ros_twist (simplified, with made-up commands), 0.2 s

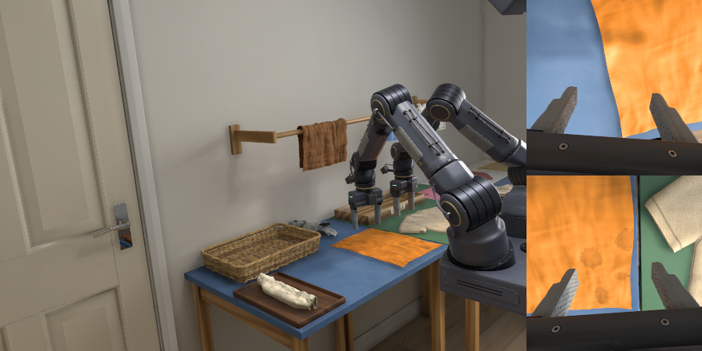R 482 -155 120, 1 0 -100, 0 -100 0, 80. L 497 53 120, 1 0 -100, -33 -94 0, 80. Base. Camera -456 1273 631, 76 -62 -20, -64 -76 -9

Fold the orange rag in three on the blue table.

right_twist: {linear: {x: 0.156, y: -0.013, z: -0.087}, angular: {x: 0.02, y: -0.18, z: 0.00}}
right_gripper: {position: 0.040}
left_twist: {linear: {x: 0.144, y: -0.016, z: -0.086}, angular: {x: -0.03, y: -0.18, z: 0.48}}
left_gripper: {position: 0.040}
cmd_vel: {linear: {x: 0.000, y: 0.000}, angular: {z: 0.00}}
